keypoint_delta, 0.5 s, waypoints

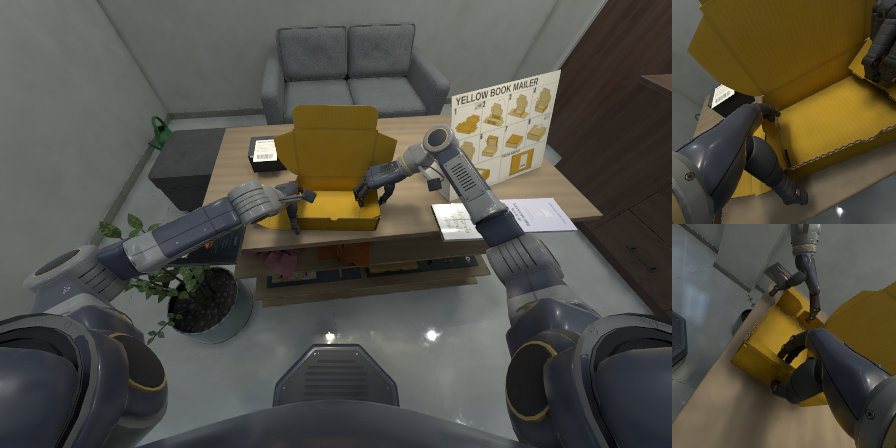R 103 506 438, -16 99 0, -99 -16 -4, 36, tips 16 23 124, 24 73 125, 6 74 125, -10 41 60, -21 40 55. L -107 513 410, 20 98 9, 3 9 -100, 96, tips 15 22 118, 21 -116 118, 5 -115 120, -13 -117 115, -29 -114 95. Base. Head 0 54. Camera 551, 0 82 58, 100 0 0

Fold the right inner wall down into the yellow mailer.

R500501499496500500505502500t499500500i500498500m501500500r500499502l501500501 L500499502501502502500499502t500500500i500499500m494495498r507504502l500500501 B500500500
